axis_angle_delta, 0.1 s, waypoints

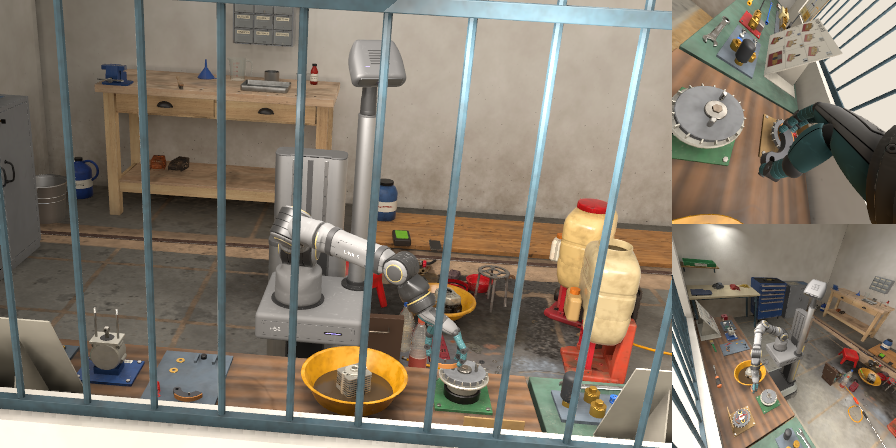R 491 379 951, 4 4 -100, 43 90 5, 56, tips 13 6 105, 17 68 105, 3 81 105. Base. Camera 1966 224 1796, -93 -6 -35, -9 99 5

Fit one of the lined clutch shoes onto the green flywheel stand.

position: -2.6 2.2 -0.1; rotation: -0.16 0.19 0.97 7.2; gripper: 4.1; thumb: 0.0 1.3 -0.1; index: -0.1 -0.2 0.0; middle: 0.1 -1.0 0.0
base: 0.0 0.0 0.1
